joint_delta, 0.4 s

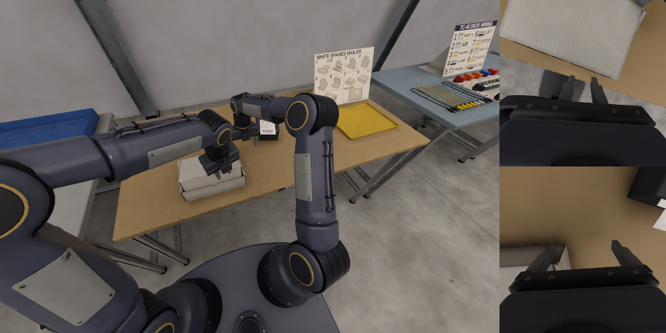R joints -7 47 2 69 -22 69 16, 584 -169 57, 0 0 -100, 1 -100 0, 110. L joints -37 30 10 96 -27 65 75, 394 -41 151, 15 -1 -99, 28 -96 5, 30. Torso joints 395. Base. Head -18 52. Camera 44 -23 622, 58 -19 -79, -31 -95 0

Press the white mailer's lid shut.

R510491500478503525483500 L552567499420514528387500 B500500500
